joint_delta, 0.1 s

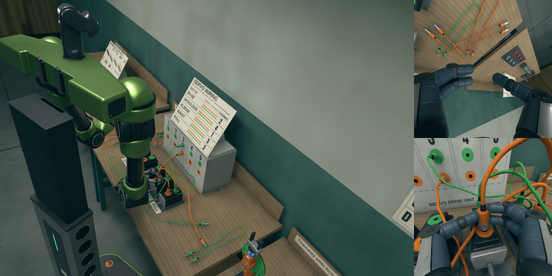R joints -61 -1 57 -108 -54 -140, 449 -19 114, 86 -50 -12, -50 -87 5, 11, tips 0 -14 127, 12 15 130, -12 15 130. L joints 6 13 104 -62 -97 -87, 572 422 344, 33 41 -85, -37 88 29, 30, tips 0 24 129, 12 -23 131, -12 -23 131. Torso joints 824. Base. Camera -517 -889 1359, 69 43 -59, 59 -80 11

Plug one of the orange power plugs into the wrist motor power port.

R505507483490501513489t500512493i500488493m500489494 L500500500500500500501t500500500i500500500m500500500 B500500500
